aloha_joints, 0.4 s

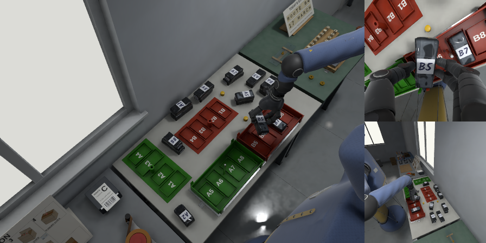R joints 109 66 -123 132 -62 -6 -88, 561 -320 151, 11 17 -98, -47 -86 -20, 47, tips 0 -35 177, 15 35 178, -15 35 178. Torso joints 758. Base. Camera 153 425 1402, 44 -31 -84, -64 -76 -6
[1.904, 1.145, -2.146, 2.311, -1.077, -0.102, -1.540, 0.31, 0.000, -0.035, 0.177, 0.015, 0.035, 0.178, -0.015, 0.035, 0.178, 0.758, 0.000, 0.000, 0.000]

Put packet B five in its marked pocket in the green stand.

[1.829, 1.097, -2.179, 2.296, -0.996, -0.059, -2.052, 0.21, 0.000, -0.027, 0.175, 0.015, 0.028, 0.176, -0.015, 0.028, 0.176, 0.758, 0.000, 0.000, 0.000]
